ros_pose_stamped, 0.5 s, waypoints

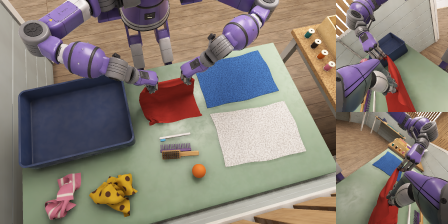R 414 -89 171, 1 0 -100, 3 100 0, 0, tips 13 45 124, 23 51 126, 4 45 124, -13 47 122. L 414 88 171, 0 0 -100, -1 100 0, 0, tips 13 -44 125, 21 -51 126, 5 -50 127, -13 -47 122. Base. Camera 883 -133 1040, -36 10 -93, 25 97 1
right_pose: {position: {x: 0.4135, y: -0.0894, z: 0.1712}, orientation: {x: 0.014, y: 1.000, z: 0.000, w: 0.003}}
right_gripper: {position: 0.0000}
right_thumb: {thumb_x: 0.0132, thumb_y: 0.0447, thumb_z: 0.1240}
right_index: {index_x: 0.0226, index_y: 0.0514, index_z: 0.1260}
right_middle: {middle_x: 0.0041, middle_y: 0.0449, middle_z: 0.1239}
right_ring: {ring_x: -0.0127, ring_y: 0.0468, ring_z: 0.1219}
left_pose: {position: {x: 0.4138, y: 0.0877, z: 0.1712}, orientation: {x: -0.006, y: 1.000, z: 0.000, w: 0.001}}
left_gripper: {position: 0.0000}
left_thumb: {thumb_x: 0.0130, thumb_y: -0.0436, thumb_z: 0.1251}
left_index: {index_x: 0.0215, index_y: -0.0512, index_z: 0.1259}
left_middle: {middle_x: 0.0047, middle_y: -0.0501, middle_z: 0.1270}
left_ring: {ring_x: -0.0126, ring_y: -0.0472, ring_z: 0.1218}
base: {forward: 0.0000, left: 0.0000, turn_left: 0.000}

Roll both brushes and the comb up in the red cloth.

right_pose: {position: {x: 0.3575, y: -0.0890, z: 0.1105}, orientation: {x: 0.006, y: 1.000, z: -0.001, w: -0.002}}
right_thumb: {thumb_x: 0.0191, thumb_y: 0.0777, thumb_z: 0.1059}
right_index: {index_x: 0.0183, index_y: 0.0276, index_z: 0.1147}
right_middle: {middle_x: 0.0051, middle_y: 0.0374, middle_z: 0.1195}
left_pose: {position: {x: 0.3581, y: 0.0880, z: 0.1110}, orientation: {x: 0.002, y: 1.000, z: 0.001, w: 0.001}}
left_thumb: {thumb_x: 0.0200, thumb_y: -0.0814, thumb_z: 0.1057}
left_index: {index_x: 0.0187, index_y: -0.0275, index_z: 0.1148}
left_middle: {middle_x: 0.0050, middle_y: -0.0359, middle_z: 0.1189}
base: {forward: -0.0002, left: 0.0000, turn_left: 0.000}
